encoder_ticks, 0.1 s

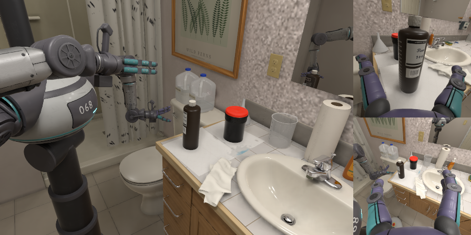R joints 141 57 72 135 113 17 -83, 260 -11 520, 33 90 -29, 94 -31 11, 83, tips 0 -50 96, 8 49 97, -8 49 97. L joints 23 85 73 95 108 -87 -100, 220 456 175, 96 27 0, 27 -96 1, 83, tips 0 63 88, 8 -65 88, -8 -65 88. Torso joints 460. Camera 456 -468 654, -19 87 -46, 97 22 1
3654,2695,2866,3587,3337,2244,1109,83,0,-50,96,8,49,97,-8,49,97,2306,3014,2883,3124,3275,1058,906,83,0,63,88,8,-65,88,-8,-65,88,460

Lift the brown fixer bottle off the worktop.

3654,2695,2866,3587,3337,2244,1109,83,0,-50,96,8,49,97,-8,49,97,2327,2956,2893,3037,3292,1096,928,83,0,55,92,8,-68,84,-8,-68,84,460
